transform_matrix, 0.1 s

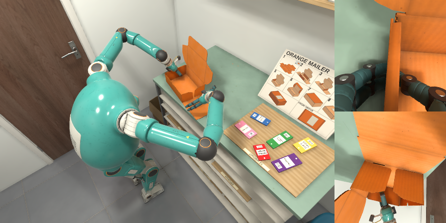R 502 -168 77, 17 73 -67, -97 0 -24, 126, tips 0 -102 125, 12 103 128, -12 100 130. L 580 144 20, 49 -6 -87, -13 -99 0, 3, tips 0 11 142, 12 -9 144, -12 -10 144. Base. Camera -59 -838 979, 29 59 -75, 82 -56 -12
right matrix: 0.171 -0.971 0.166 0.502 -0.686 0.004 0.728 -0.168 -0.707 -0.238 -0.665 0.077; gripper: 0.126; thumb: 0.000 -0.102 0.125; index: 0.012 0.103 0.128; middle: -0.012 0.100 0.130
left matrix: 0.860 -0.134 0.493 0.580 -0.119 -0.991 -0.063 0.144 0.497 -0.004 -0.868 0.020; gripper: 0.003; thumb: 0.000 0.011 0.142; index: 0.012 -0.009 0.144; middle: -0.012 -0.010 0.144
base: 0.000 0.000 0.000

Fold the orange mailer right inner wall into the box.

right matrix: 0.325 -0.925 0.199 0.495 -0.709 -0.099 0.699 -0.190 -0.626 -0.368 -0.687 0.091; middle: -0.012 0.103 0.129
left matrix: 0.862 -0.134 0.490 0.579 -0.118 -0.991 -0.065 0.143 0.494 -0.001 -0.870 0.016; gripper: 0.000; thumb: 0.000 -0.007 0.134; index: 0.012 0.013 0.132; middle: -0.012 0.009 0.135
